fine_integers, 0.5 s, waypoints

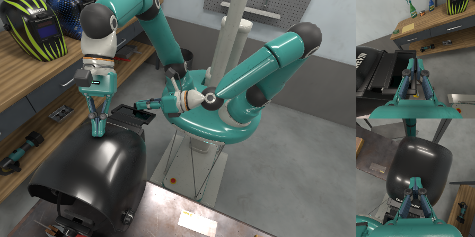R 608 -180 308, 55 21 -81, 42 -90 5, 0. L 407 -182 216, 19 -92 -35, -93 -5 -37, 5. Camera 826 69 687, -65 -19 -74, -37 92 10
60808,-18016,30828,-28324,-6524,-9304,0,40734,-18161,21588,14059,-17258,13712,533

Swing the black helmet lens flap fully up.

60873,-18028,30195,-28389,-6579,-9130,0,41022,-18113,25325,15301,-14701,10614,0
